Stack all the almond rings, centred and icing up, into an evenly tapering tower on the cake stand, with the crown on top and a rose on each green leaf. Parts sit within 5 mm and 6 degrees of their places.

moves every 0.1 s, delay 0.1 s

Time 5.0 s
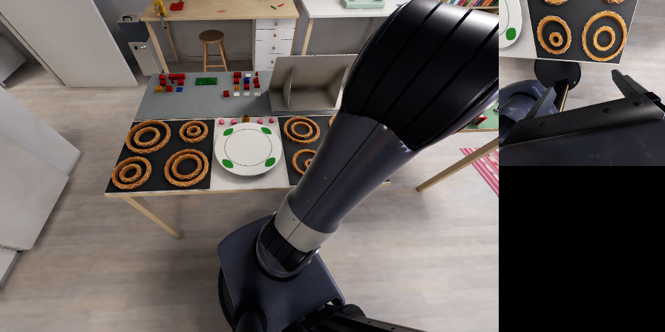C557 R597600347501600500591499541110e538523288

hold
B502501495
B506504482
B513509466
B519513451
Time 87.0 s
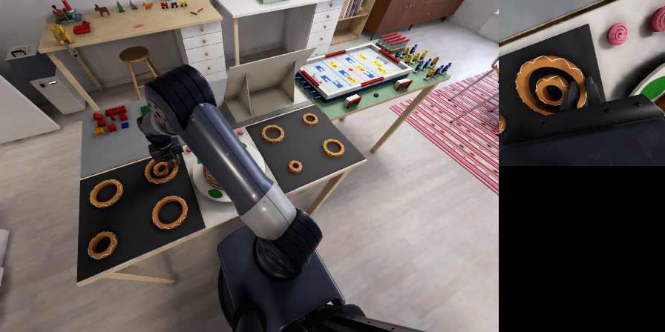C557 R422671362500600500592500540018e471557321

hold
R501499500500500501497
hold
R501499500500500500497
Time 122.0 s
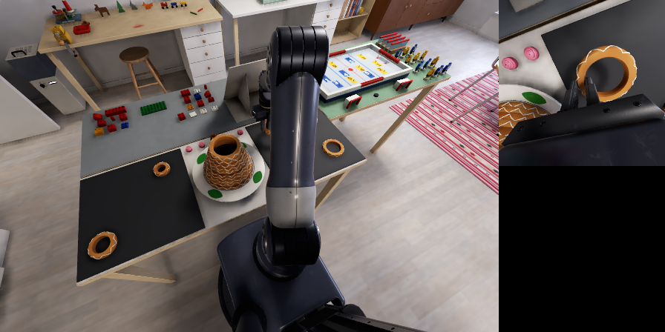C557 R519659401500600500592501540016e522547335

R491483489
R485474483
R481467479
R478463476500500499500
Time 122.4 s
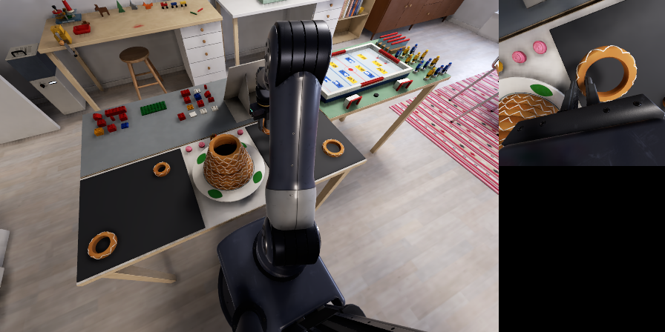C557 R515652397500600500592500540016e520542330

R477461475
R477460475
R477462474
R474469471
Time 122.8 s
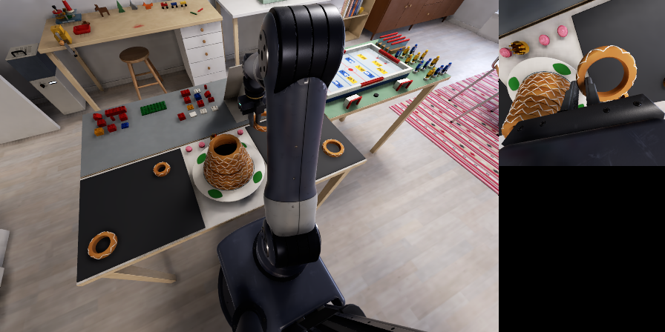C557 R505637387501600500592499540016e517534315

R471477468
R467486466
R465494464
R465498463500500500500
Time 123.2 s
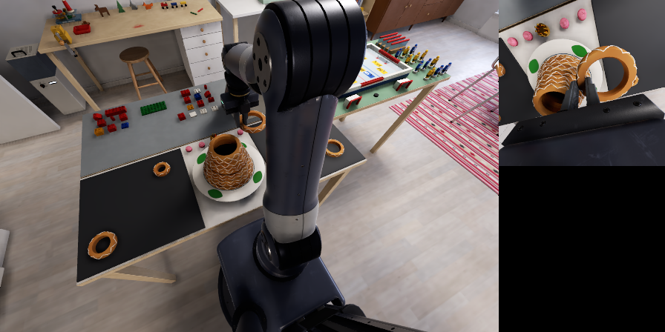C557 R491626374500600500592499540016e515529301

R467499463
R470499467
R474499472
R480499479
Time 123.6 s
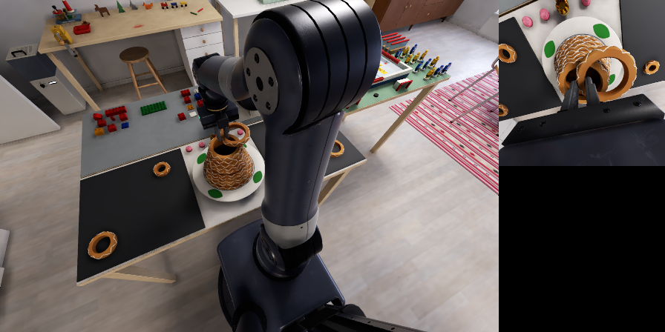C557 R476626358501600501592499540016e514527293

R487499486
R494499493
hold
hold
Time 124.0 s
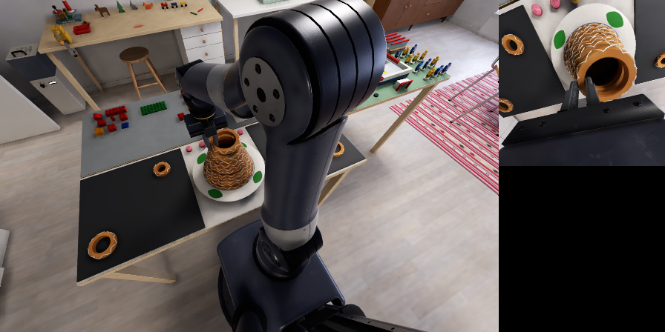C557 R470625351501600500592499540016e513527290

hold
hold
hold
R501500501
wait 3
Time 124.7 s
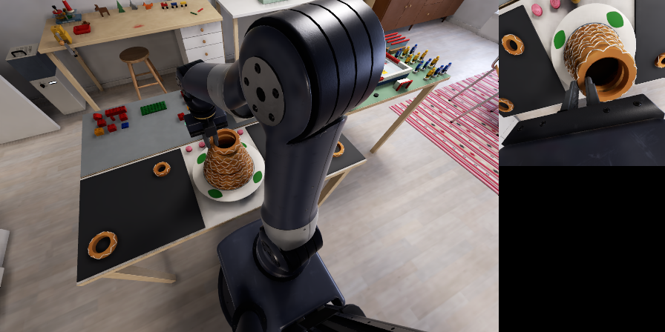C557 R470626351500600500592500540016e513527290

R500505499
R499511498
R499510499
R500506500
hold
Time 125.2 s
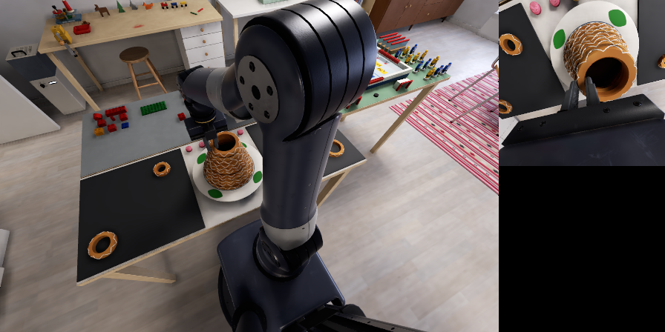C557 R469629351500600500592500540016e512527292

hold
hold
R501499500500500500511
hold
hold
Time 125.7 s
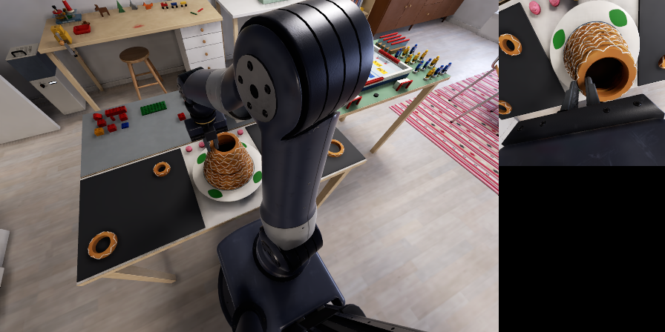C557 R469630351500600500592500540016e512527292

hold
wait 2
R500490499
R504480500
R521482505
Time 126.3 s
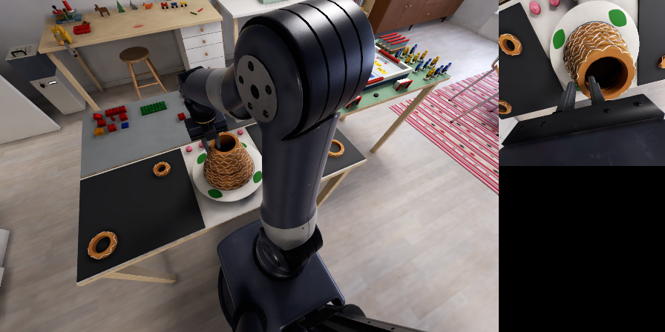C557 R469628351500600500592500540027e512527291

R540491511500500500540
R550498513500500500540
R551501513500500500540
R551502514500500500540
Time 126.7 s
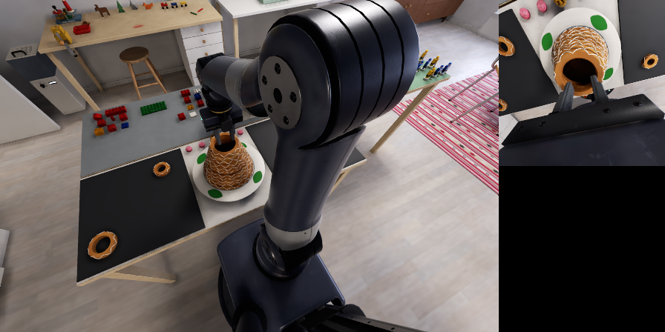C557 R484623355500600500592500540040e518526287

R551502514500500500540
R552503514500500500540
R552506514500500499540
R549513514500500499533
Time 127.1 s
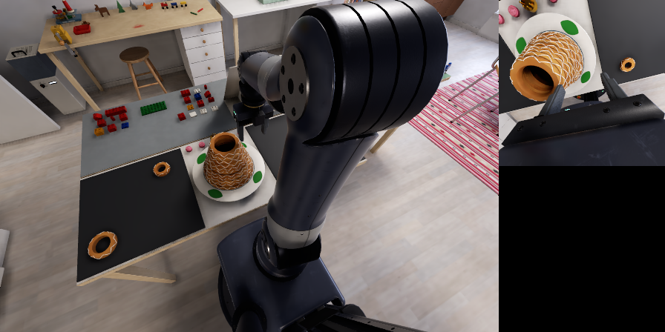C557 R506624361499600500592501540076e521526287

R547519513
R546522513
R547524513
R546524513
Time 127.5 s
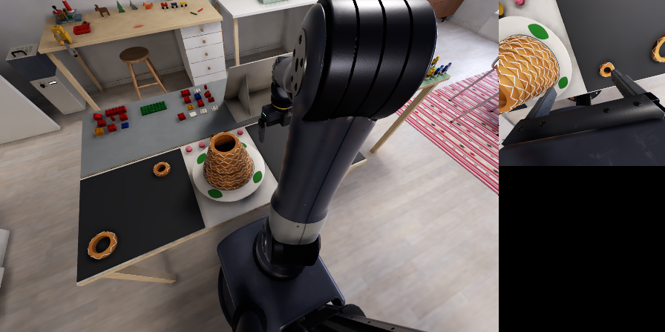C557 R527631367500600500592501540109e525527295

R546524513
R546524513
R545524513
R546524513
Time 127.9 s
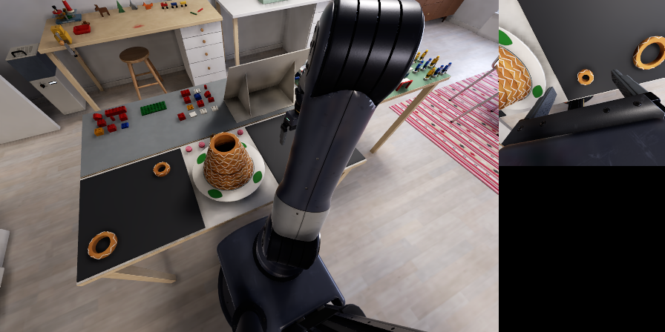C557 R548642372500600500592500540109e532531307

R546524513
R545524512
R545524512500500500500
R546523513
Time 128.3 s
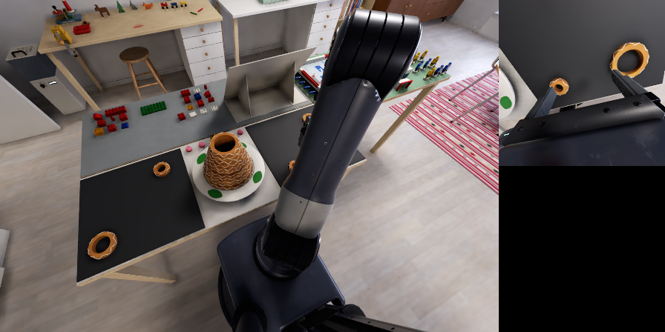C557 R568653378500600499592500540109e542538319

R545523513
R540521511
R534518509
R525513506
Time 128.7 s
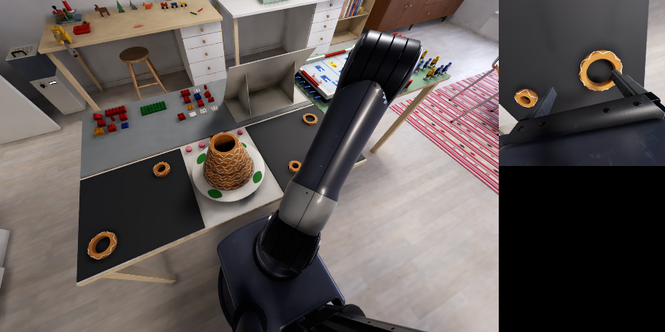C557 R587663383499600499592501540109e555549328

R517508504
R508503502
hold
R500499500
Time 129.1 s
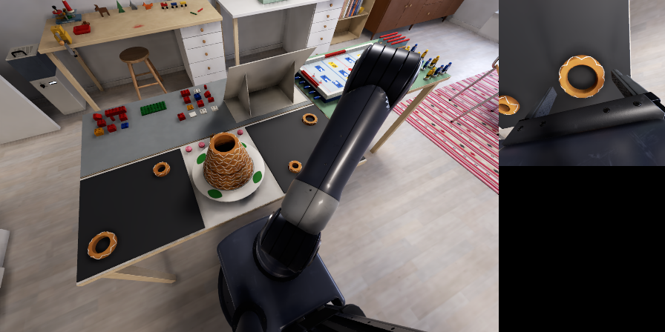C557 R595667385500600499592501540109e560554331

hold
hold
R499502499
R499504499
R499505499501500500500
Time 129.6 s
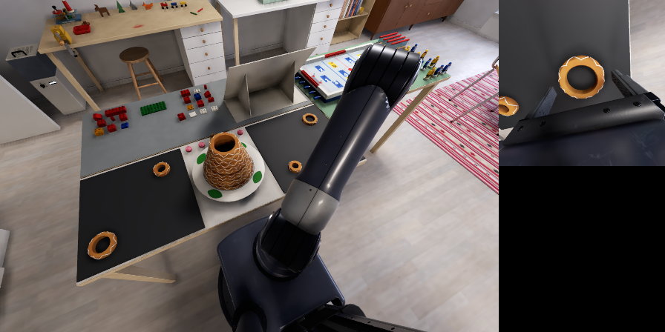C557 R595668385500600499592500540109e560554331

R499505499
R500505499
R500505499
R500505499
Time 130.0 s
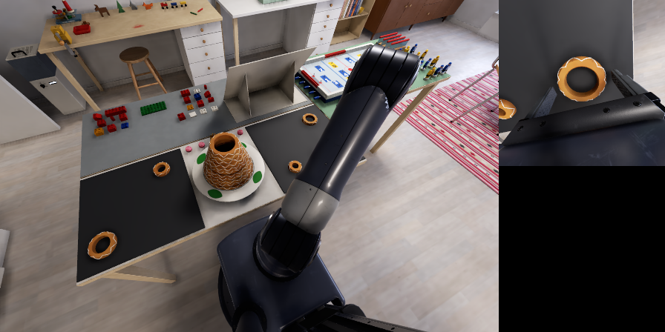C557 R595670385500600500592500540109e560555332

R499505499
R499505499
R500503500
hold
